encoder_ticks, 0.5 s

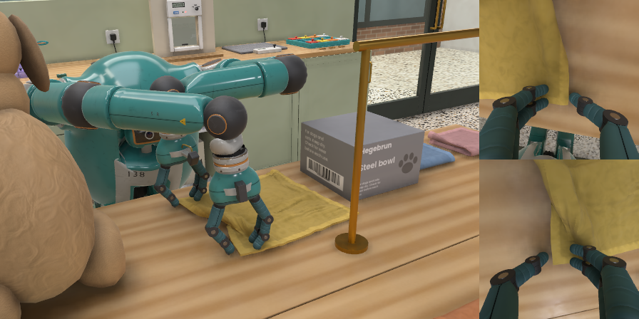R joints 129 23 -91 38 110 -84 -41, 658 17 19, 6 7 -100, 13 99 8, 32, tips 0 -25 145, 12 24 146, -12 24 147. L joints 126 40 -77 102 -78 93 5, 432 -9 18, -1 8 -100, 9 -99 -8, 31, tips 0 24 145, 12 -24 147, -12 -24 146. Torso joints 364. Camera 1281 -290 463, -83 41 -38, 45 89 -3
3520,2313,1013,2484,3297,1087,1586,32,0,-25,145,12,24,146,-12,24,147,3476,2498,1174,3212,1158,3111,2106,31,0,24,145,12,-24,147,-12,-24,146,364

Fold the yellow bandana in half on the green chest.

3517,2310,1013,2481,3297,1091,1583,21,0,-19,145,12,18,146,-12,16,147,3474,2496,1170,3209,1156,3112,2105,19,0,18,146,12,-16,147,-12,-16,147,363
